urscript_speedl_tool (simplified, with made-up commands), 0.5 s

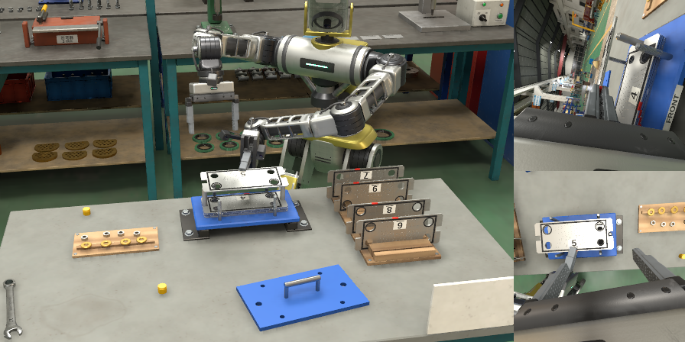R -112 737 1704, 4 96 -27, -94 -5 -33, 110. L -33 864 1706, -17 14 -97, -3 99 15, 3. Base. Camera 1002, 0 45 89, 100 -1 0

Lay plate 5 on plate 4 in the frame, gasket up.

right: speedl(in_tool([0.000, 0.000, 0.000, 0.00, 0.00, 0.00]), a=5)
right: rq_move(0)
left: speedl(in_tool([-0.001, 0.030, 0.004, -0.01, 0.01, 0.01]), a=5)
left: rq_move(255)
set_base([0.000, 0.000, 0.000])
